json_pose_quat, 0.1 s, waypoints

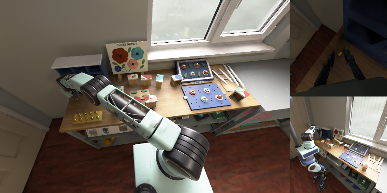R 561 616 49, 29 35 -89, 77 -64 0, 33. Base. Head -8 54. Camera -8 125 740, 58 -8 -81, -14 -99 0
{"arm": {"position": [0.561, 0.616, 0.049], "rotation": [0.099, -0.882, -0.410, -0.210], "gripper": 0.033}, "base": [0.000, 0.000, 0.000], "head": [-0.136, 0.943]}

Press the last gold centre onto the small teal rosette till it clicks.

{"arm": {"position": [0.562, 0.617, 0.038]}, "head": [-0.131, 0.942]}
